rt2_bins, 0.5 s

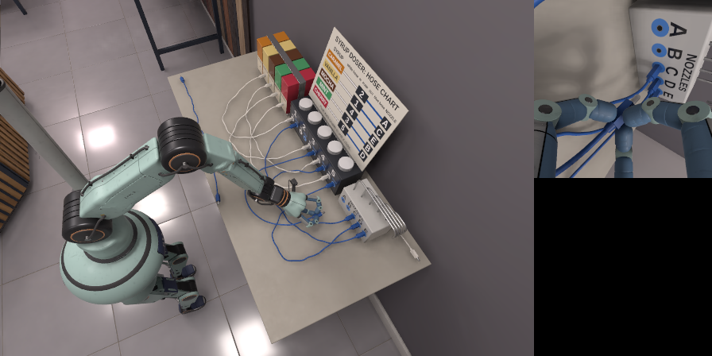R 650 -179 70, 68 -44 -59, 26 -61 75, 11, tips 0 -16 132, 8 4 129, -13 8 133. Base. Camera 317 -497 1086, 19 45 -87, 92 -40 -1

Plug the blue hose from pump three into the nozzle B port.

0 187 116 116 104 130 145 255 128 129 127 127 128 127 130 127 126 128 128 128
